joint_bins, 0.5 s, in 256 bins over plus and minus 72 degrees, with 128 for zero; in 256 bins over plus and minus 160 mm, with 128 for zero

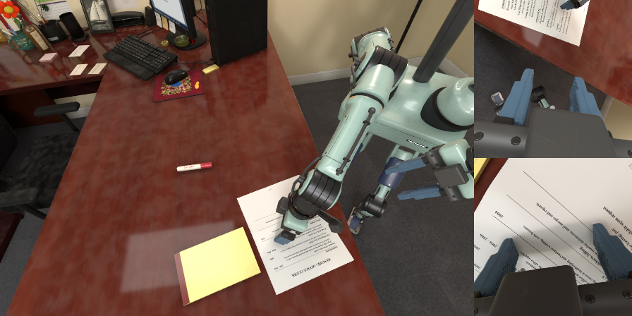R joints -31 64 -43 52 3 63 80, 527 -115 16, 8 -23 -97, -94 -33 0, 94. L joints -13 11 -4 104 19 47 -30, 372 60 194, 15 -58 -80, -42 -77 48, 47. Torso joints 246. Camera 761 -17 654, -42 -43 -80, -62 78 -10

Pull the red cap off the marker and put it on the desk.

124 115 122 144 119 118 118 218 128 129 129 128 129 128 128 127 128
